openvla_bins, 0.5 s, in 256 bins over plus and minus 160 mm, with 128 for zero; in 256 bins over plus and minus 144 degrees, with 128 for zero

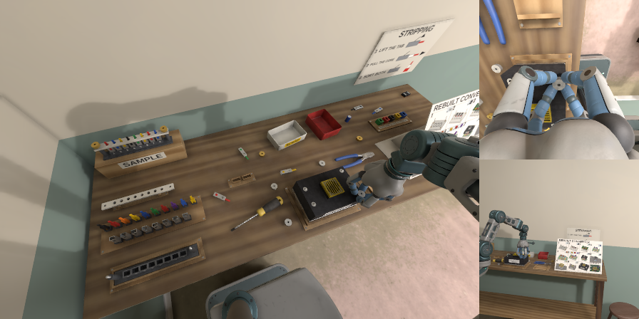R 400 112 628, 0 53 85, -47 75 -47, 18, tips 0 -19 156, 18 0 156, 0 18 156, -18 0 156. Base. Head 70 58. Camera 696, 0 -53 -85

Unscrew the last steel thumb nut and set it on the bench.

128 128 127 128 145 155 52 128 107 136 154 129 140 126 156 141 100 129 141 128 128 128 128 128
